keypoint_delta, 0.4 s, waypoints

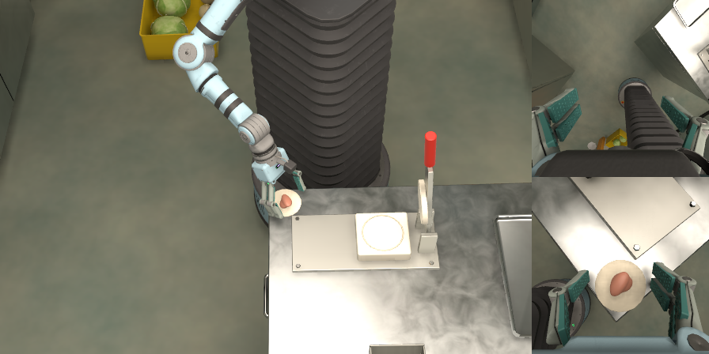R -47 1739 1105, 33 88 -34, -63 -7 -77, 96. L 592 1326 1411, 0 100 0, -71 0 -70, 120. Camera 1760, -5 83 56, 100 6 0

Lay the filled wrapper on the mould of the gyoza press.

R501505499499500499499499500 L500500500
